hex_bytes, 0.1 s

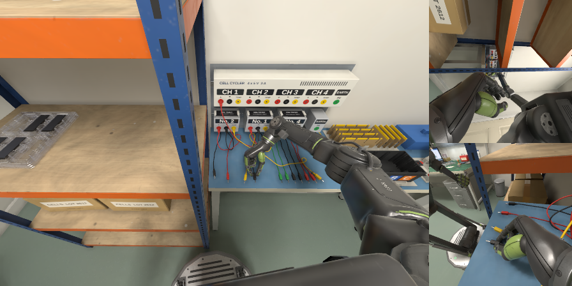R 168 596 356, 4 76 -65, -100 7 3, 0, tips 15 36 124, 16 56 125, 6 44 69, -10 40 60, -21 40 55. L -217 563 -60, 75 -66 5, -7 -15 -99, 10, tips 15 -34 125, 21 -59 126, 4 -59 126, -13 -60 122, -28 -62 109. Base. Head -9 49. Camera 610, 0 75 66, 100 0 0

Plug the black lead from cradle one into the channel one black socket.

80C8007E8800800800FFF80080D7FC8008008008018027E380180C7E57FC80D7EB800800800800800800E5C800800800800800800800800800800800800800800800800800800800800
